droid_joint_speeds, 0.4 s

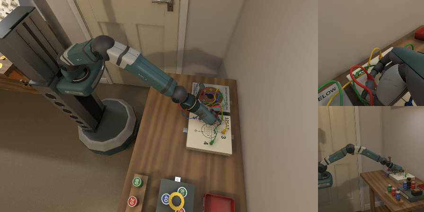R joints 15 55 66 4 63, 856 -169 855, 62 39 -68, 50 -86 -4, 0, tips 18 36 105, 19 55 109, 6 45 63. Torso joints 491. Base. Camera 675 -560 1556, -13 50 -85, 98 16 -5

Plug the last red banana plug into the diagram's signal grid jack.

[0.02, -0.01, -0.10, 0.28, -0.24, 1.00, 0.000, 0.000, 0.000, 0.000, 0.000, 0.000, 0.000, 0.000, 0.000, 0.000, 0.000, 0.000, 0.000]
